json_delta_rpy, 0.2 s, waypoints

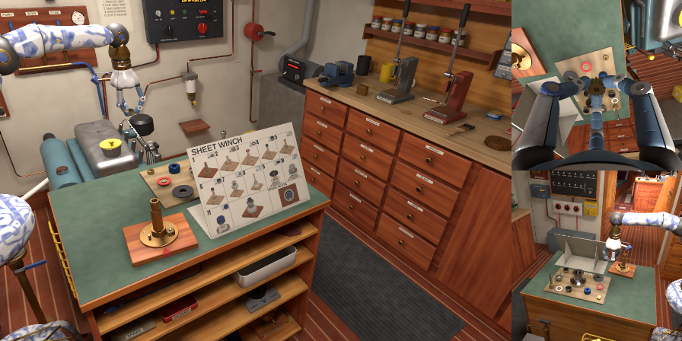R 629 -4 307, 1 0 -100, 87 49 1, 21, tips 0 -18 146, 17 9 145, -16 9 146. Base. Camera 33 -1088 793, 65 54 -53, 66 -75 3

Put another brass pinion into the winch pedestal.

{"arm": {"position": {"x": -9.4, "y": -20.1, "z": -15.3}, "rotation": {"roll": -1.1, "pitch": 0.3, "yaw": -1.8}, "grip": 0.04, "thumb": {"thumb_x": 1.0, "thumb_y": 9.8, "thumb_z": -4.1}, "index": {"index_x": -10.3, "index_y": -6.0, "index_z": -5.2}, "middle": {"middle_x": 10.1, "middle_y": -6.4, "middle_z": -5.0}}, "base": {"forward": 0.2, "left": 0.0, "turn_left": 0.0}}
